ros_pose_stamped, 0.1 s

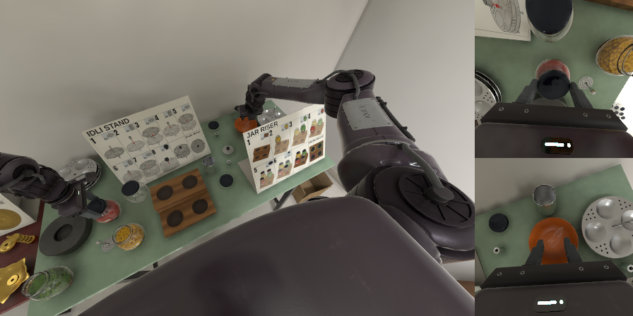R 683 -383 886, 45 -12 -88, -25 -97 0, 40. L 514 354 888, 0 0 -100, -100 -9 0, 65. Base. Head -27 56. Camera 119 -33 1476, 50 -25 -83, -46 -89 0
right_pose: {position: {x: 0.6832, y: -0.3829, z: 0.8863}, orientation: {x: 0.962, y: -0.123, z: 0.240, w: 0.031}}
right_gripper: {position: 0.0404}
left_pose: {position: {x: 0.5143, y: 0.3544, z: 0.8882}, orientation: {x: -0.737, y: 0.676, z: -0.001, w: 0.002}}
left_gripper: {position: 0.0653}
base: {forward: 0.0000, left: 0.0000, turn_left: 0.000}
head: {pan: -0.473, tilt: 0.976}

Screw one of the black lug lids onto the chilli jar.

right_pose: {position: {x: 0.6837, y: -0.3827, z: 0.8859}, orientation: {x: 0.962, y: -0.123, z: 0.240, w: 0.031}}
left_pose: {position: {x: 0.5134, y: 0.3551, z: 0.8846}, orientation: {x: -0.699, y: 0.715, z: 0.000, w: 0.002}}
left_gripper: {position: 0.0554}
base: {forward: 0.0000, left: 0.0002, turn_left: 0.000}
